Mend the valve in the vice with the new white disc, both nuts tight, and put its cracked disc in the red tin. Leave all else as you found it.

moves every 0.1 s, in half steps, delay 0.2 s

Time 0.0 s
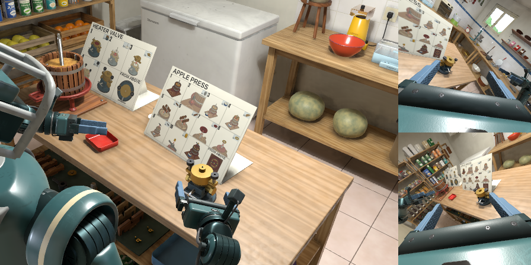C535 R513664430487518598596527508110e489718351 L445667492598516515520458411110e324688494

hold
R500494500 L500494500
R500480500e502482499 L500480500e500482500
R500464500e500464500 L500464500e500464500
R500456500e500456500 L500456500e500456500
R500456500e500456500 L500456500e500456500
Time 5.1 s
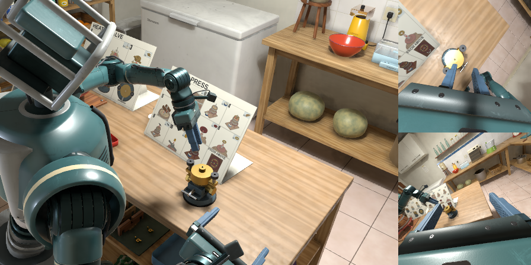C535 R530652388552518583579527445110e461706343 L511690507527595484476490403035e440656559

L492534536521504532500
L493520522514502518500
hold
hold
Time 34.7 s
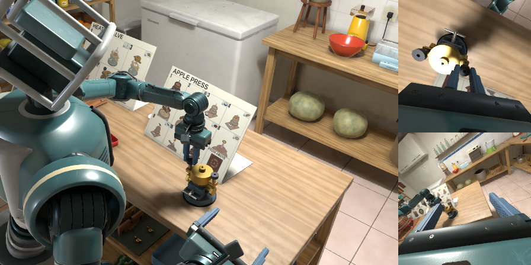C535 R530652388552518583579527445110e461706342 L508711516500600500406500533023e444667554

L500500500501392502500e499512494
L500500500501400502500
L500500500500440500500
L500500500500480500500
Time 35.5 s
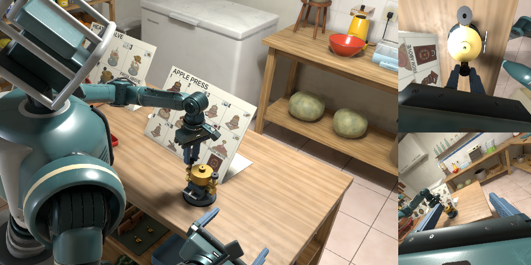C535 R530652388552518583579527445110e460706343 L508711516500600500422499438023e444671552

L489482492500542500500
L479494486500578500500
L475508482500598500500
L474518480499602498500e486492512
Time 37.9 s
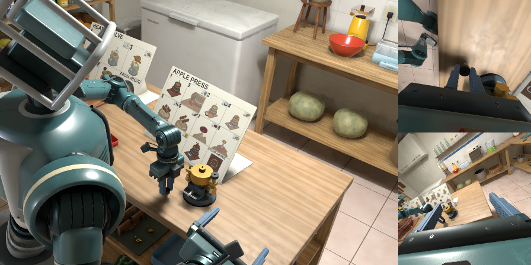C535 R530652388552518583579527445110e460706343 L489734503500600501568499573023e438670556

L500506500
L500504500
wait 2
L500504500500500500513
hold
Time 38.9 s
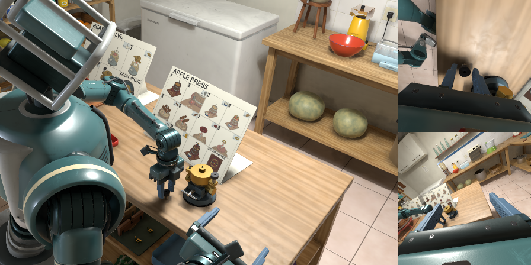C535 R530652388552518583579527445110e460706343 L489736503500600501568499573036e438671555

L500490500500508500500
L503474501500518500500
L511458499498542501500
L521448498498572501500
L532446497500592500500e532458501
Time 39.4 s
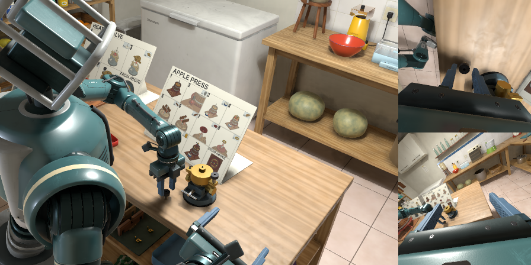C535 R530652388552518583579527445110e460706343 L490730503500600500580500561036e439668556

L538448498500598500500
L542450498500598500500
L546452496500600500500
L548456497500598500500
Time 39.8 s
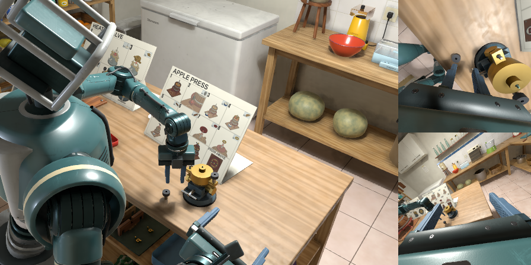C535 R530652388552518583579527445110e461706342 L498719502500600500600500492036e446660555

L551458498500598500500
L553464497500598500500
L556468495500600500500
L559474496500600500500e540474472
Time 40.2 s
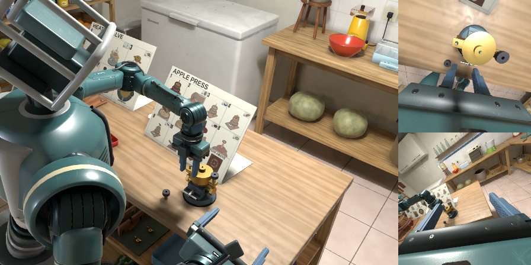C535 R530652388552518583579527445110e461706342 L509710502500600500567500426036e454654552

L561484495500600500500e537478471
L559496496500594500500e537490467
L550510496500582500500e528498472
L535512497499558498500
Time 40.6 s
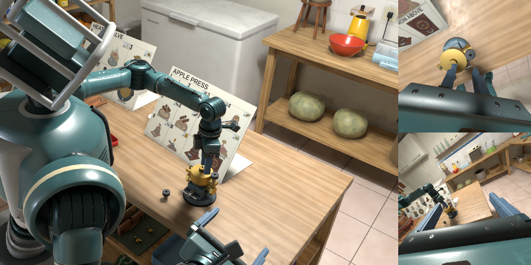C535 R530652388552518583579527445110e461706343 L523706501499600500499500400036e463650545

L515506499499526498500
L503502501
hold
hold
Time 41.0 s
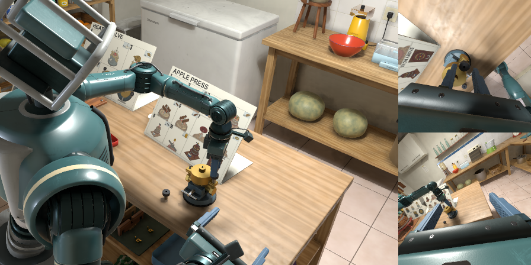C535 R530652388552518583579527445110e461706343 L527708501500600500473500404036e466650542

L500512500
L501524502
L501526502
L500520500
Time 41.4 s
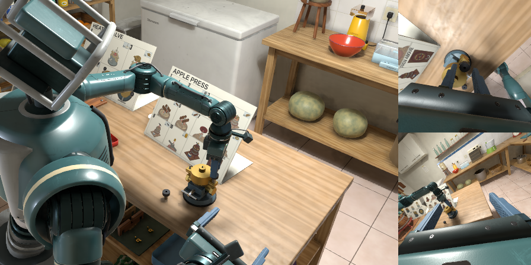C535 R530652388552518583579527445110e461706343 L527710501500600500473500404036e465651542

L500510500
hold
L500500500
hold
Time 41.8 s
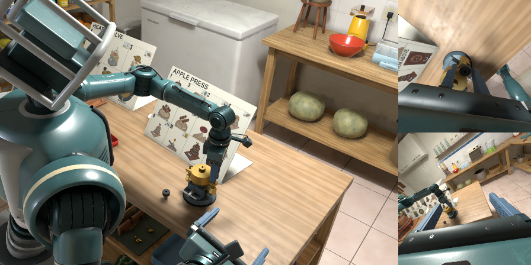C535 R530652388552518583579527445110e461706343 L527713501500600500473500404036e465653542

L500500500500498500464
L500500500500486500500
L499500498500468500500
L500500500500438500500
L500500500500412500500
L500500500500400500500e500502500
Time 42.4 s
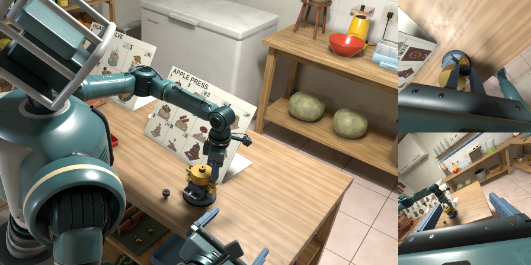C535 R530652388552518583579527445110e461706343 L527713501500600500491500400023e465654542

L500500500500398500500
L500500500500396500500
L500500500500396500500
L500500500500398500500
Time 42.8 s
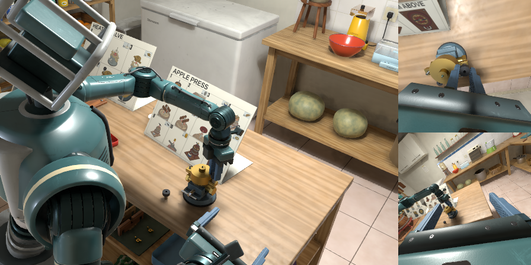C535 R530652388552518583579527445110e461706342 L527713501500600500562500422023e465655542

L500500500500398500500e501506497
L500500500501400502500
L500500500501398502500
L500500500500398500500
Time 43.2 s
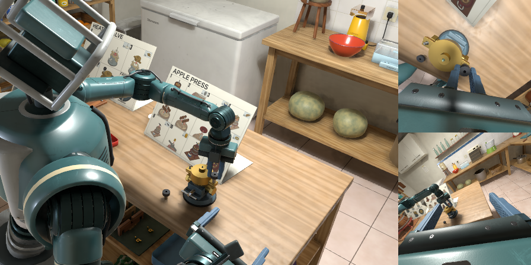C535 R530652388552518583579527445110e460706343 L527713501500600500599500489023e465657541

L500500500500396500500e500504500
L500500500501396502500
L500500500501396502500
L500500500500398500500
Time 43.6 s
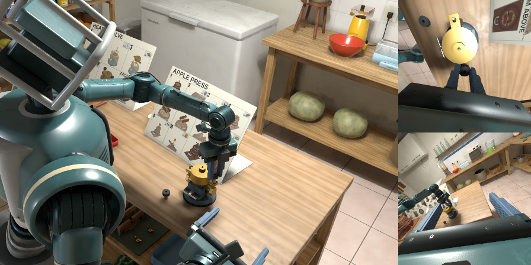C535 R530652388552518583579527445110e461706342 L527713501500600500578500562023e465659541

L500500500500400500500
L500500500500400500500e499506498
L500500500500396500500
L500500500500398500500
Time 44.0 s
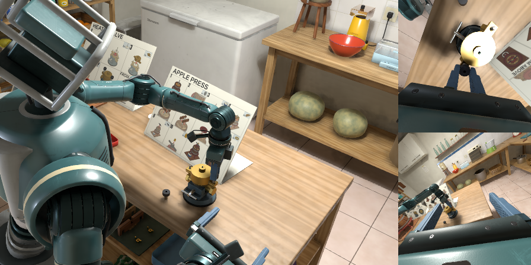C535 R530652388552518583579527445110e461706342 L527713501500600500512500599023e464661540

L500500500500398500500
L500500500500398500500
L500500500501398502500e500508496
L500500500501398502500
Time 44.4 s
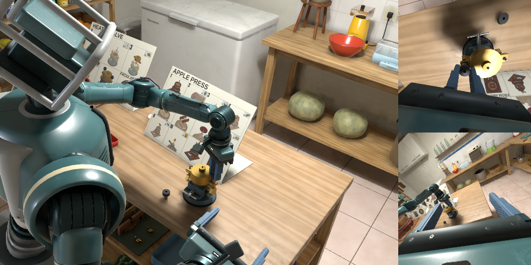C535 R530652388552518583579527445110e461706343 L527713501500600500438500578023e464664539

L499500498500398500500
L499500498501398502500
L499500498501398502500
L499500498500398500500e498512496
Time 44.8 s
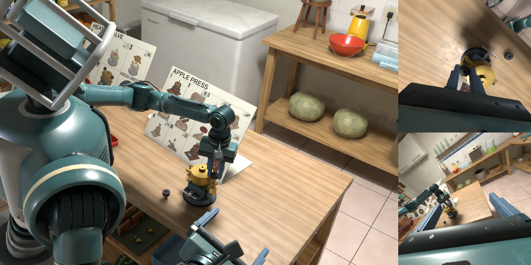C535 R530652388552518583579527445110e461706343 L527713501500600500401500511023e464667538

L497500499500406500500
L499500498500442500500
hold
hold
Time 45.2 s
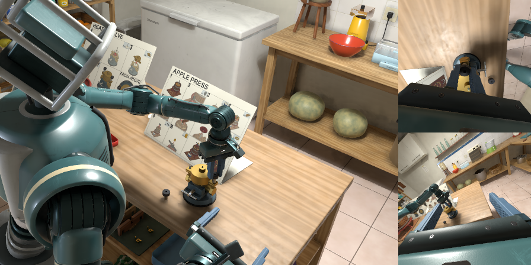C535 R530652388552518583579527445110e461706342 L527713501500600500418500443023e463670537

hold
L499502498500516500511
L499502498500536500500
L499502498500566500500
